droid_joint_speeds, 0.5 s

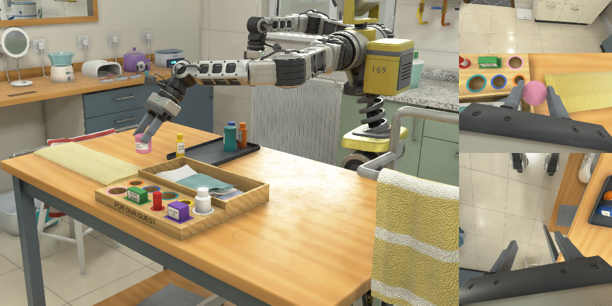R joints 100 10 -92 86 -80 90 -121, 429 25 183, 0 1 -100, -31 95 1, 75. L joints 97 99 -102 85 54 -62 -118, 351 730 144, 26 59 -76, 91 -41 0, 44. Torso joints 433. Base. Camera -643 1752 553, 54 -78 -31, -82 -57 1

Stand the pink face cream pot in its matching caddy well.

[0.00, 0.00, 0.00, 0.00, 0.00, 0.00, 0.00, 0.32, -0.10, -0.24, 0.00, -0.86, 0.33, 0.30, -0.43, 0.62, 0.000, 0.000, 0.000, 0.000]
